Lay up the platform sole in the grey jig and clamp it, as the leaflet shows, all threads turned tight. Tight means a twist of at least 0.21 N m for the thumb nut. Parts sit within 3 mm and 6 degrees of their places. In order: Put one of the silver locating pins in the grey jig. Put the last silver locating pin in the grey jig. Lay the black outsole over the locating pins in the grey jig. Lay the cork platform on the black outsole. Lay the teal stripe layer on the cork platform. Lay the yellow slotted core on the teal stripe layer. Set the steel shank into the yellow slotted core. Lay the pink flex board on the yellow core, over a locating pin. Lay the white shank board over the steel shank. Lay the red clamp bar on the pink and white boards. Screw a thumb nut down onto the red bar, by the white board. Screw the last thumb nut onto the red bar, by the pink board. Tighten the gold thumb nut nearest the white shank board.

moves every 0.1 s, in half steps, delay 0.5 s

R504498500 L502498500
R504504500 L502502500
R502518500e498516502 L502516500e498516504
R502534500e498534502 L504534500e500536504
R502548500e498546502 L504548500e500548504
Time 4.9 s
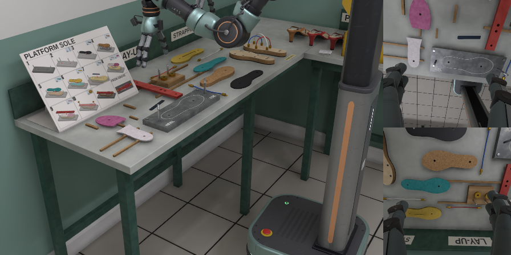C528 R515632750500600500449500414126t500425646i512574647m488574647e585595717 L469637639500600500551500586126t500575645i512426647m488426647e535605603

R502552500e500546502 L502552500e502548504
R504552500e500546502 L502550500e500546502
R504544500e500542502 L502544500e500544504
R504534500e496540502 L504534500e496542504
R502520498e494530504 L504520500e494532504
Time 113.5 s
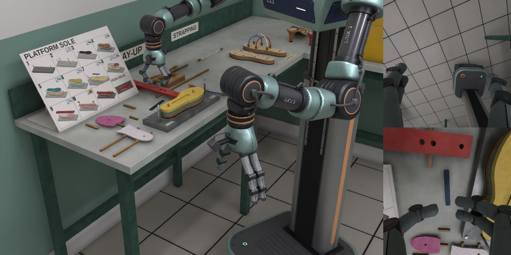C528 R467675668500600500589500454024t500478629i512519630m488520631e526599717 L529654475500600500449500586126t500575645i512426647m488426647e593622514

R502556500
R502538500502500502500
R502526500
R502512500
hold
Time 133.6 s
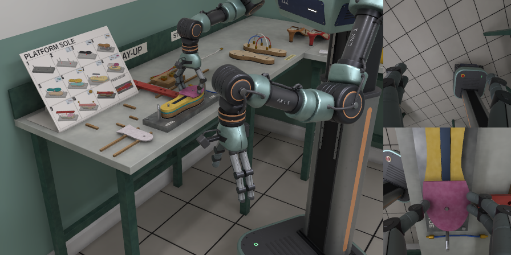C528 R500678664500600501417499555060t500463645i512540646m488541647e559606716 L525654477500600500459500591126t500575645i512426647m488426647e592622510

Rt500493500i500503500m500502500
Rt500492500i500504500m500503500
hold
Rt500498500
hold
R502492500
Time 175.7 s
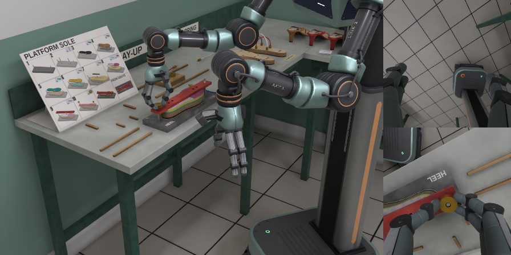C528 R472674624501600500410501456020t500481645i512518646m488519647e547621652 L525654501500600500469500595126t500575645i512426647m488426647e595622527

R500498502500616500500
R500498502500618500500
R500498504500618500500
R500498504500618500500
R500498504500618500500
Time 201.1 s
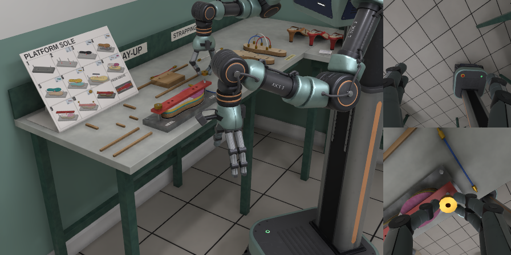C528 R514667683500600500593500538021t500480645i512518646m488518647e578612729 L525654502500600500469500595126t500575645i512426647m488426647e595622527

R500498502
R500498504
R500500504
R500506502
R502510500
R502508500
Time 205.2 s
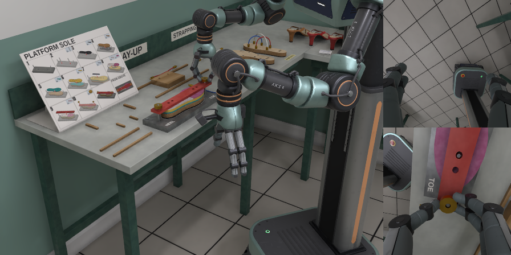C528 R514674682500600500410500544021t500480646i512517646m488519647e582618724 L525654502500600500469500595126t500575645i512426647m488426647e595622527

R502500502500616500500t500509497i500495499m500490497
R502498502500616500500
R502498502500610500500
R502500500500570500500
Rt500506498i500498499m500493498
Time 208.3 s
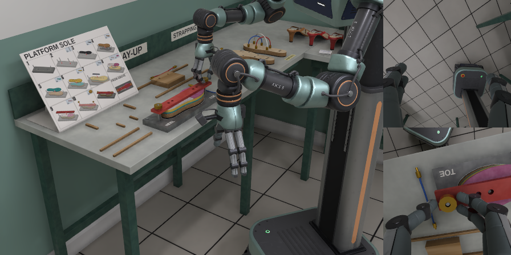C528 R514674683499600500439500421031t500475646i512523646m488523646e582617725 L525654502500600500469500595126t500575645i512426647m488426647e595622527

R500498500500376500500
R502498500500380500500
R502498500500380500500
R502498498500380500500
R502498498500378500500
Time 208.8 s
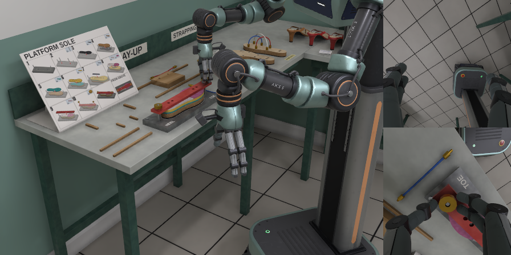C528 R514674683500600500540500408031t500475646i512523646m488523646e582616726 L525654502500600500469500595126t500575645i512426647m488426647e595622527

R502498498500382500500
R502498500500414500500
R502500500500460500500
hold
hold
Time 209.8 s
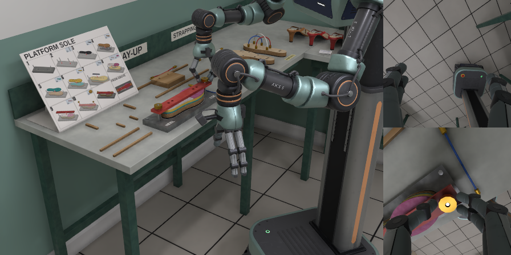C528 R514674683501600500592499539031t500475646i512523646m488523646e581617724 L525654502500600500469500595126t500575645i512426647m488426647e595622527

R502498500500522500500i500501500m500495500
R502498500500556500500t500502499i500498499m500499500
R502498502500592500500t500507498i500495498m500498499
R502498502500614500500
R502498502500618500500i500497500
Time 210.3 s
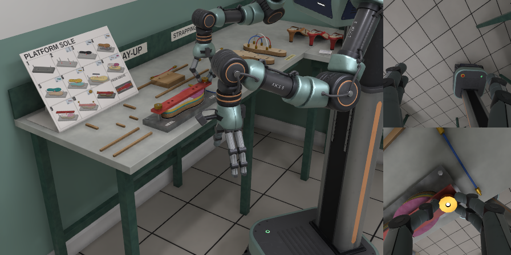C528 R514674683500600500594500535023t500480646i512520647m488519646e581617724 L525654502500600500469500595126t500575645i512426647m488426647e595622527

R504498502500618500500m500495498
R504498502500618500500t500506498i500497499m500494498
R504498500500614500500
R504498500500616500500i500497499
R504498500500616500500t500507498
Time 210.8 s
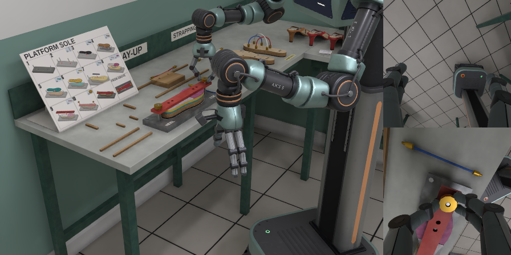C528 R514674683500600500595499469022t500480645i512518646m488520647e581617725 L525654502500600500469500595126t500575645i512426647m488426647e595622527

R504498500500618500500
R504498500500618500500
R504498498500616500500i500496499m500494498
R504498498500618500500
R502498498500616500500
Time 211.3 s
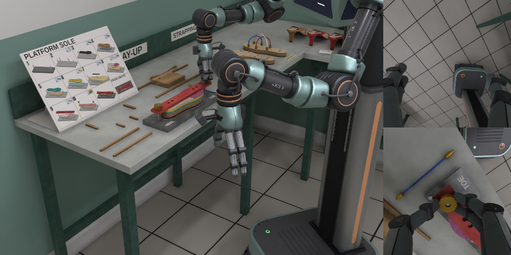C528 R514674683500600499523499403021t500480645i512518646m488519647e582616726 L525654502500600500469500595126t500575645i512426647m488426647e595622527

R502498498500616500500t500508498m500493498
R502498498502616500500
R502498498502616500500
R502498498500616500500t500508497i500495499
R502498498500618502500
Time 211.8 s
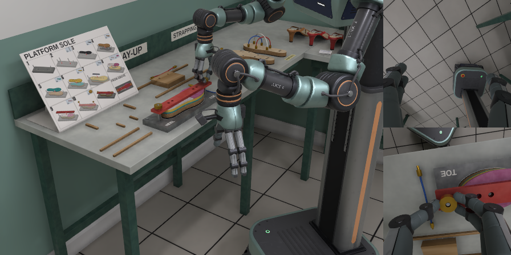C528 R514674683500600500428500431021t500481645i512518646m488519647e582616726 L525654502500600500469500595126t500575645i512426647m488426647e595622527

R502498498500616502500m500492497
R500498500500616500500
R500498500500616500500i500495498
R500498500500616500500
R500498500500618500500
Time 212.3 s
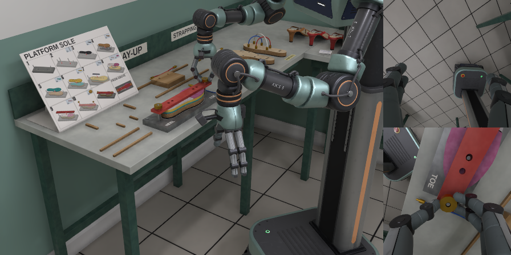C528 R514674683500600501403500526021t500481645i512518646m488519647e582617724 L525654502500600500469500595126t500575645i512426647m488426647e595622527

R500498500500616500500
R500498500500616500500
R500498500500616500500
R500498500500610500500
R502498500500570500500
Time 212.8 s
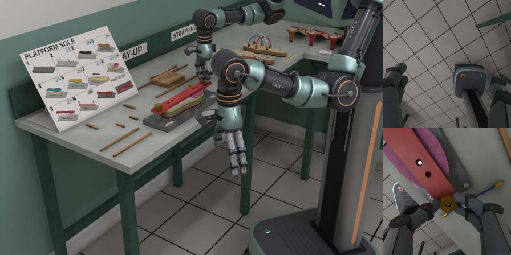C528 R514674683501600500472500596020t500481645i512518646m488519646e582618724 L525654502500600500469500595126t500575645i512426647m488426647e595622527

hold
R502498500500506500500
hold
hold
R502498500500496500500t500506498i500496499m500494498
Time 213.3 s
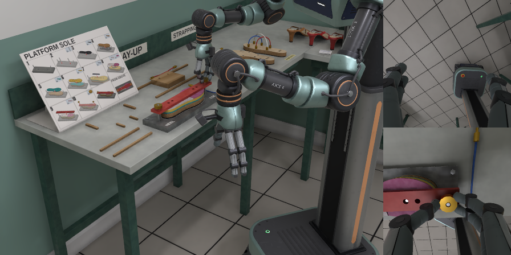C528 R514675683501600500564500577020t500481645i512518646m488519646e581617724 L525654502500600500469500595126t500575645i512426647m488426647e595622527

R502498500500486500500t500502500i500499500m500498500
R502498500500448500500t500499500i500501500m500501500
R504498500500408502500t500498500i500502500m500502500
R504498500500384502500t500497500i500503500m500503500
R504498500500380500500i500503500m500503500
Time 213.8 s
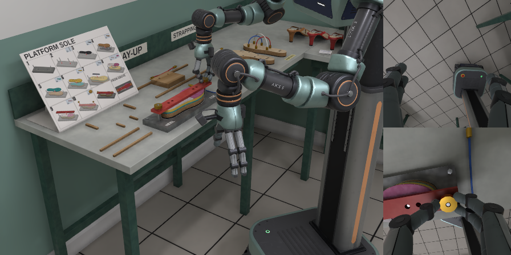C528 R514675683501600500568500573020t500481645i512518646m488519646e581617724 L525654502500600500469500595126t500575645i512426647m488426647e595622527

R504498500500378500500m500502500
R504498500500378500500t500498500
R504498500500380500500i500501500
R504498500500376500500
R502498502500380500500
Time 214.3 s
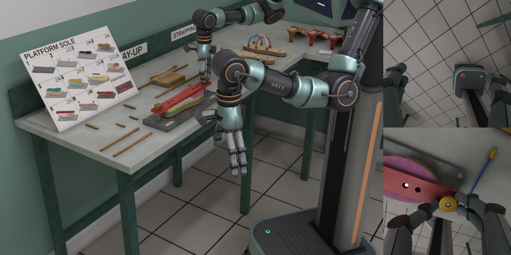C528 R514674683500600500510500600027t500478646i512521647m488522647e582617724 L525654502500600500469500595126t500575645i512426647m488426647e595622527

R502498502500380502500
R502498502500380502500
R504498502500378500500
R502498502500378500500
R502500502500378500500
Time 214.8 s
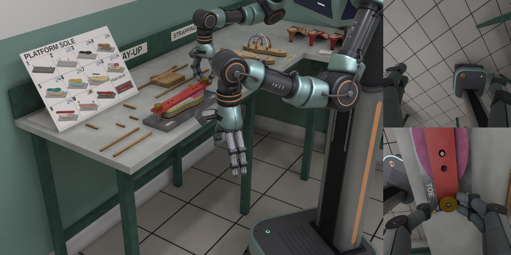C528 R514674683500600500417500555030t500476646i512523647m488523647e582618724 L525654502500600500469500595126t500575645i512426647m488426647e595622527

R502500502500380500500
R500498502500378500500
R500498500500378500500
R500498500500380500500
R500498500500380500500
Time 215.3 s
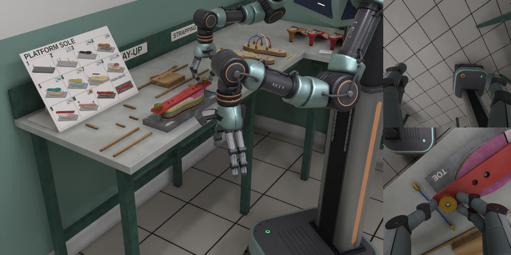C528 R514674683499600500411499454030t500476646i512523647m488523647e582617725 L525654502500600500469500595126t500575645i512426647m488426647e595622527

R500498502500382500500
R500498500500378502500
R500498500500380502500
R502498500500378500500
R502498500500378500500
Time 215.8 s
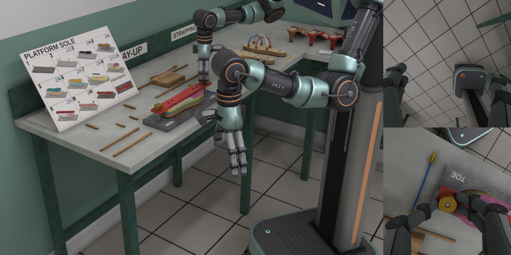C528 R514675683500600500498500400030t500476646i512523647m488523647e582616725 L525654502500600500469500595126t500575645i512426647m488426647e595622527

R502498498500380500500
R502498498500378500500
R502498498500378500500
R502498498500412502500
R502498500500460502500
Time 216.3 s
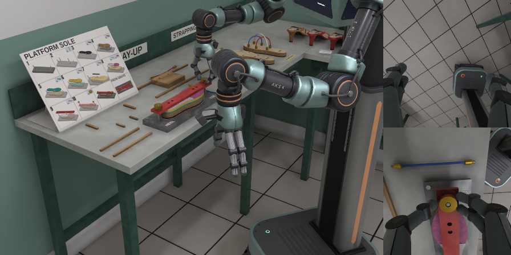C528 R514675683500600499586499450030t500476646i512523647m488523647e581616726 L525654502500600500469500595126t500575645i512426647m488426647e595622527

hold
hold
hold
hold
R502498500500502500500t500506500i500495500m500495500
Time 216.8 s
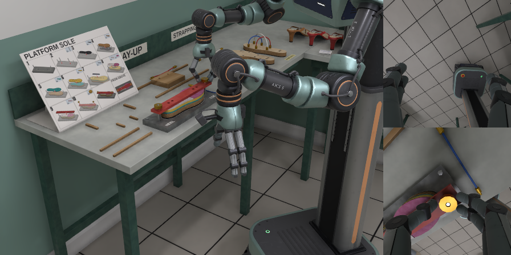C528 R514674683500600500593500538030t500476646i512523647m488523647e581617725 L525654502500600500469500595126t500575645i512426647m488426647e595622527

R502498500500504500500
R502498500500506500500t500506500i500495500m500495500
R502498500500508500500t500500499i500495500m500498500
R502498500500512500500t500504498i500498499m500498499
R502498500500522500500t500507497i500497498m500495498
R502498500500556500500t500511497i500495498m500493498
R502498500500592500500t500509498i500496499m500494498
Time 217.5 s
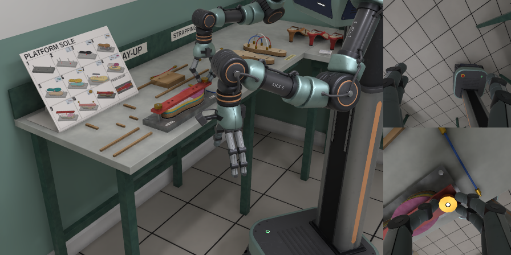C528 R514674683500600500593500538024t500479646i512520647m488520647e581617725 L525654502500600500469500595126t500575645i512426647m488426647e595622527

R502498500500612500500t500508498
R504498500500618500500i500495499m500493498
R504498500500614500500
R504498500500618500500t500509497i500494498m500492498
R504498500500618500500i500495498
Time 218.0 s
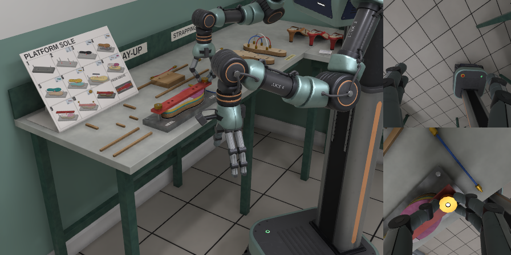C528 R514675683500600500598500518021t500480645i512518646m488519647e581617725 L525654502500600500469500595126t500575645i512426647m488426647e595622527

R504498500500616500500
R504498500500614500500
R502498500500616500500
R502498500500616500500
R502498498500618500500
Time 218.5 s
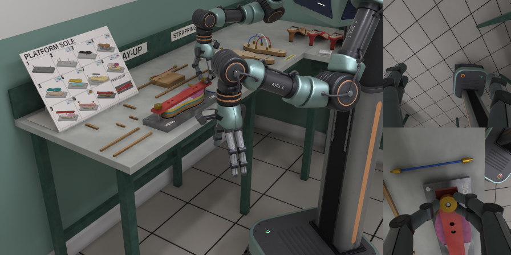C528 R514675683500600499567500426021t500481646i512518646m488519647e582616725 L525654502500600500469500595126t500575645i512426647m488426647e595622527

R502498498500616500500
R502498498500618500500
R502498498500616500500
R502498498500616500500
R502498498500618500500
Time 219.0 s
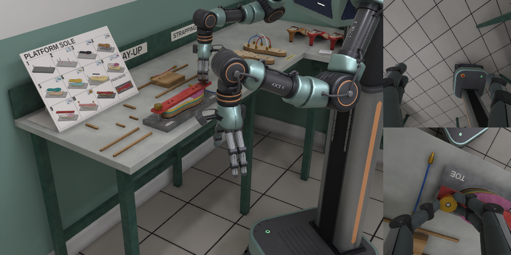C528 R514675683500600500472500404021t500481646i512518646m488519647e582616726 L525654502500600500469500595126t500575645i512426647m488426647e595622527

R502498498500616500500
R502498500500616500500
R502498500500616500500
R502498500500616500500
R500498500502616500500
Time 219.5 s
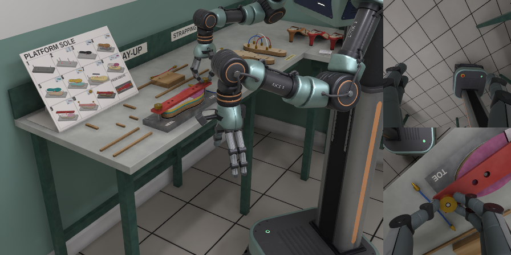C528 R514675683500600500403500475021t500481646i512518646m488519647e582617725 L525654502500600500469500595126t500575645i512426647m488426647e595622527

R500498500502616500500
R500498500500616500500
R502498500500618502500
R502498500500616500500
R502498500500616500500
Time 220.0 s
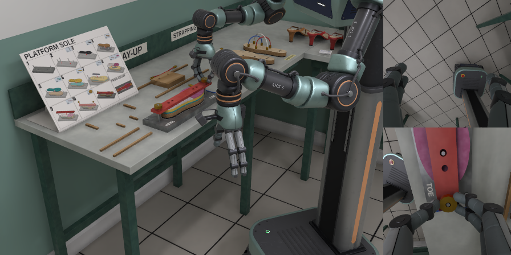C528 R514675683501600500428500569021t500481646i512518646m488519647e582617724 L525654502500600500469500595126t500575645i512426647m488426647e595622527

R502498502500610500500
R502498500500572500500
R502498500500530500500
hold
hold
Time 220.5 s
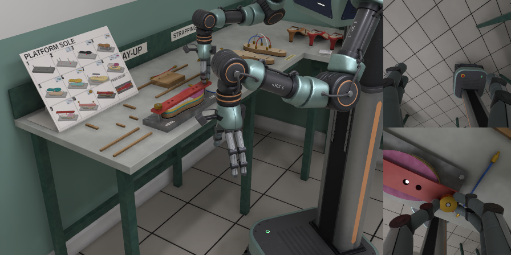C528 R514675683501600500522500598021t500481646i512518646m488519647e582618724 L525654502500600500469500595126t500575645i512426647m488426647e595622527

R502498500500496500500t500506498i500496499m500494498
R502498500500486500500t500502499i500499499m500498499
R504498500500446500500t500499500i500501500m500501500
R504498500500406500500t500498500i500502500m500502500
R504498500500386500500t500497500i500503500m500504500
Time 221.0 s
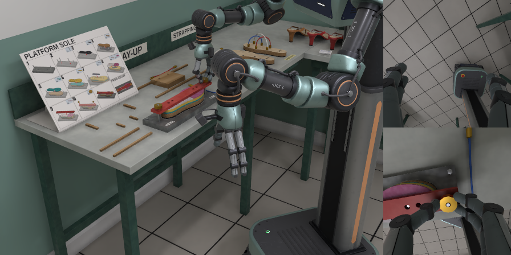C528 R514675683501600500568500573021t500481646i512518646m488519647e581617724 L525654502500600500469500595126t500575645i512426647m488426647e595622527

R504498500500378502500t500497500i500503500
R504498500500376502500
R504498500500380500500
R504498500500378500500i500501500
R502498500500378500500
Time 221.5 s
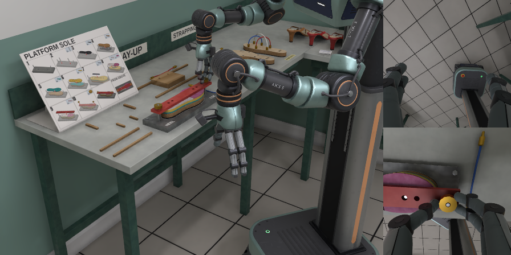C528 R514675683501600500539500592024t500478646i512520646m488520647e582618724 L525654502500600500469500595126t500575645i512426647m488426647e595622527

R502498502500378500500
R502498502500378500500
R502498502500378500500
R502498502500380500500
R502498502500380500500
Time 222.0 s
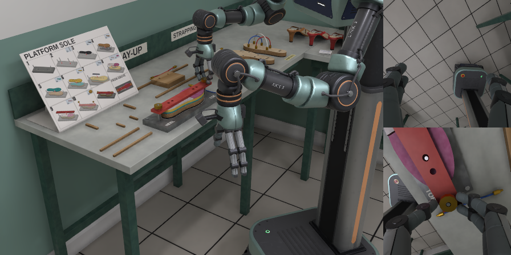C528 R514675683500600500439500579030t500476646i512523646m488524647e582618724 L525654502500600500469500595126t500575645i512426647m488426647e595622527

R502500502500378500500
R502500502500378500500
R502498502500378500500
R500498500500378500500
R500498500500378500500
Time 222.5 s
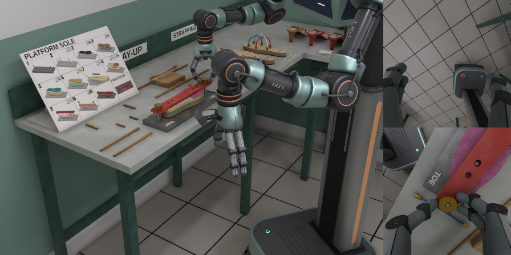C528 R514675683500600501401500484031t500476646i512523646m488524647e582617724 L525654502500600500469500595126t500575645i512426647m488426647e595622527

R500498500500380500500
R500498500500378500500
R500498500500380500500
R502498500500380500500
R502498500500380500500
